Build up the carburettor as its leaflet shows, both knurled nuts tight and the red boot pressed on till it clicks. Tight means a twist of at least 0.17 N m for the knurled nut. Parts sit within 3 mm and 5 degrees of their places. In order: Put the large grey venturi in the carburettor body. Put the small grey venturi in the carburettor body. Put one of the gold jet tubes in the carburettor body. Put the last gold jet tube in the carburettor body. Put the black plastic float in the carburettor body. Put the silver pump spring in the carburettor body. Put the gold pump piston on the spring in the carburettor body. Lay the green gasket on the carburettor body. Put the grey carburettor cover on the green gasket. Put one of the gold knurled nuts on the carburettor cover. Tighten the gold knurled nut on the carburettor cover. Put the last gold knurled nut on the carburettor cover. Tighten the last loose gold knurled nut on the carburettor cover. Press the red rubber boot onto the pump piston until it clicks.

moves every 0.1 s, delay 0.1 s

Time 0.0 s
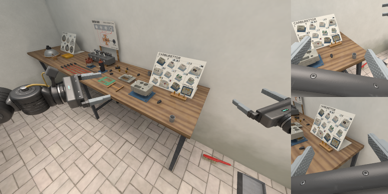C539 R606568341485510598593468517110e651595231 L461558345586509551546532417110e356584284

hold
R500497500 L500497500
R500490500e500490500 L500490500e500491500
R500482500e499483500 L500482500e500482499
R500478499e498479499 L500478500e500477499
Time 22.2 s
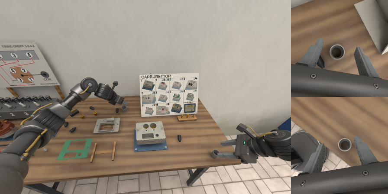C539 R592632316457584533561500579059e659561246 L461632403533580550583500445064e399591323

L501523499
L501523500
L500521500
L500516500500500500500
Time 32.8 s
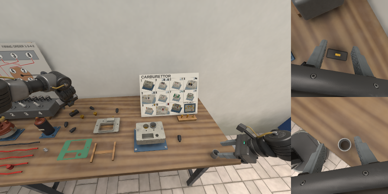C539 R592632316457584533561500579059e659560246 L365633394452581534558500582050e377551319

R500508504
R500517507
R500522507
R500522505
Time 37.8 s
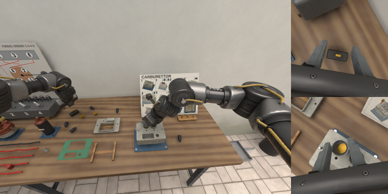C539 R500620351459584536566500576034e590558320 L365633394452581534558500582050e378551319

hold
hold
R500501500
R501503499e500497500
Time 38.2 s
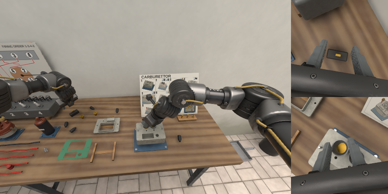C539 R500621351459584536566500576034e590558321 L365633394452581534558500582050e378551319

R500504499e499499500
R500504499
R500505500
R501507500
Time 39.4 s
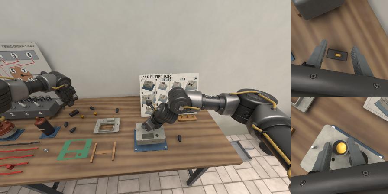C539 R500630351459584536566500576034e590564320 L365633394452581534558500582050e378551319

R500499500
hold
hold
R500499500
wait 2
R500499500500501500514
R500499500500501500509
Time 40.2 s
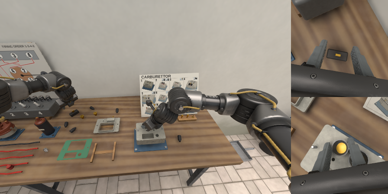C539 R500630351459584536566500576034e590564320 L365633394452581534558500582050e378551319

R500499500500500500500
hold
R501495500
R502487500500501500500
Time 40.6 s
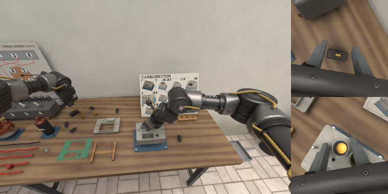C539 R500629351459584536566500575043e589563320 L365633394452581534558500582050e378551319

R509480504500503500494
R521479510500506500500
R534484517501509501500
R544493521501511501500
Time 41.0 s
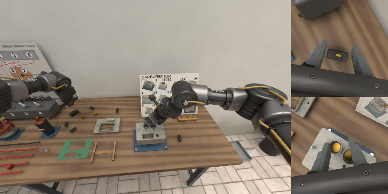C539 R506622354461584539570500571037e592558320 L365633394452581534558500582050e378551319

R550498524501512501500
R551500525501512501500
R550500524501512500500
R550500524501512500500
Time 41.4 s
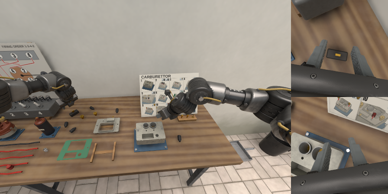C539 R525621363467582546581500559037e605558315 L365633394452581534558500582050e377551319

R550500524501512501500
R550500524501512501500
R550500524501512500500
R549500524501512500500e519497488
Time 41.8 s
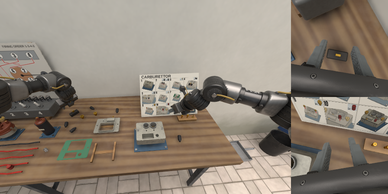C539 R545621373474582552589500545037e616559309 L365633394452581534558500582050e377551319

R545505522501511501500e517500488
R540513520501510501500 Le499502501
R529521514501508500500
R516524507501505500500
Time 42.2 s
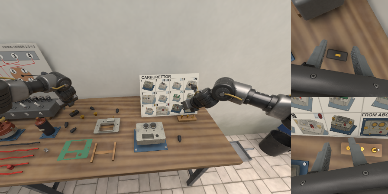C539 R563625381481581555595501531037e623559305 L365633394452581534558500582050e378551319

R506518502
R501509500
hold
hold
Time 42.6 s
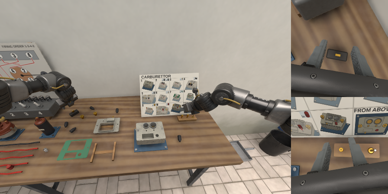C539 R565630382483581557596500528037e624564303 L365633394452581534558500582050e377552319

hold
R499508500
R498516499
R498523498
R498523498
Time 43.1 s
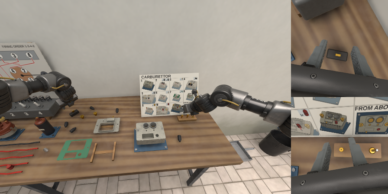C539 R565633382483581557596500528037e623566303 L365633394452581534558500582050e377552319

R499521499
R500517500
R500510500
hold
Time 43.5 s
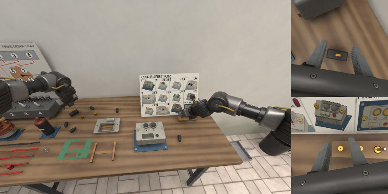C539 R564642382483581557596500528037e622571303 L365633394452581534558500582050e377552319

R500500499
R500500499500500499463
hold
R500500500500500500500
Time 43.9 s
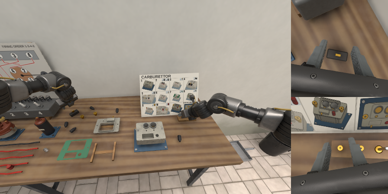C539 R564643382483581557596500528036e622572303 L365633394452581534558500582050e377552319

hold
hold
hold
R500498500
R500491500
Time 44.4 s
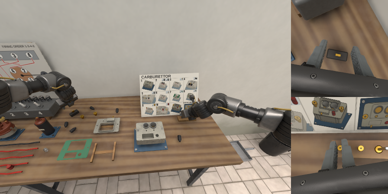C539 R564643382483581557596500528010e622572303 L365633394452581534558500582050e377552319

R500481500
R500468500
R500459500
R500461500
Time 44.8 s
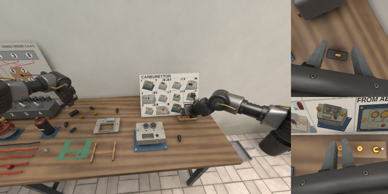C539 R564636382483581557596500528010e623568303 L365633394452581534558500582050e377552318

R500472500
R500485500
hold
hold
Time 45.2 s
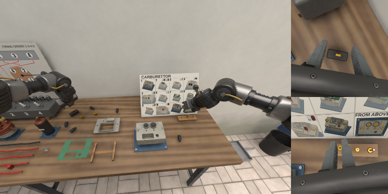C539 R564624382483581557596500528010e624561304 L365633394452581534558500582050e378552319

hold
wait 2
R500501499
hold
hold
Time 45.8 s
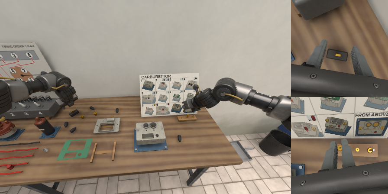C539 R564624382483581557596500528010e623561304 L365633394452581534558500582050e377552319

hold
R494494496e499492502
R485488491
R472482483
R462479477
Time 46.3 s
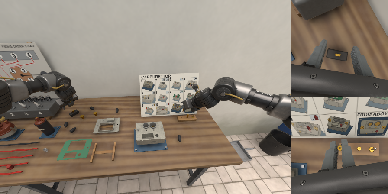C539 R562622380483581557596500528010e623559304 L365633394452581534558500582050e377552318

R454481472
R451485471
R449490470e461480522
R449493470e455467521
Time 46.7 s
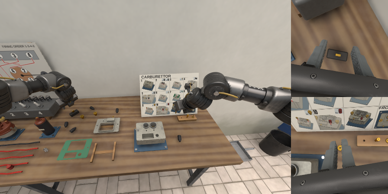C539 R545615370483580557596500528010e614554311 L365633394452581534558500582050e377552319

R449497469e450463519
R450499469e445463516
R450500469e437466513
R451501469e434470509
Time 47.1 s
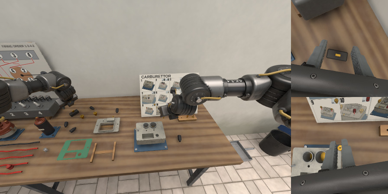C539 R524613358483580557596500528010e594540318 L365633394452581534558500582050e377551319

R452503470e433473504
R456507473e436480500
R471514482e456495500
R487518492
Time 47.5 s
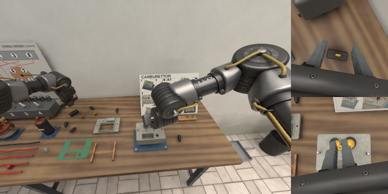C539 R505615346483581557596500528010e568529321 L365633394452581534558500582050e377552319

R498514498
hold
hold
hold
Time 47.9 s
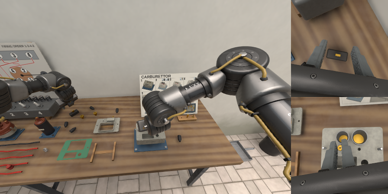C539 R502620344483581557596500528010e562532321 L365633394452581534558500582050e377551318

hold
hold
hold
R502500501
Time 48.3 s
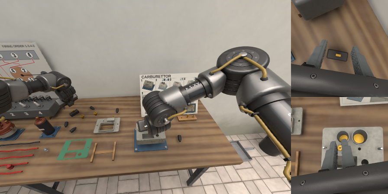C539 R502620344483581557596500528010e563532321 L365633394452581534558500582050e378552319

hold
hold
hold
R500502500
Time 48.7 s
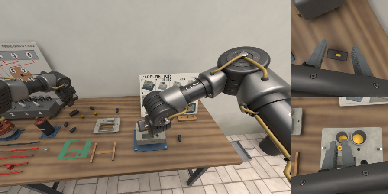C539 R502620344483581557596500528010e563532321 L365633394452581534558500582050e377552319

R500504500
R500504500
R500504500
R500503500
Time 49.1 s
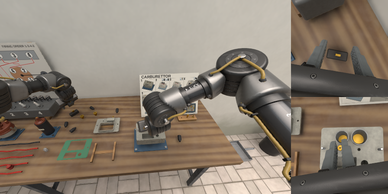C539 R502621344483581557596500528010e563533321 L365633394452581534558500582050e377551319

R500503500
R500502500
hold
hold
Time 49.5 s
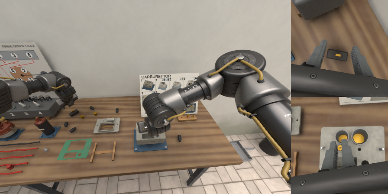C539 R502622344483581557596500528010e563534322 L365633394452581534558500582050e377551319

R500506500
R500512500
R500516500
R501515500
R501510500
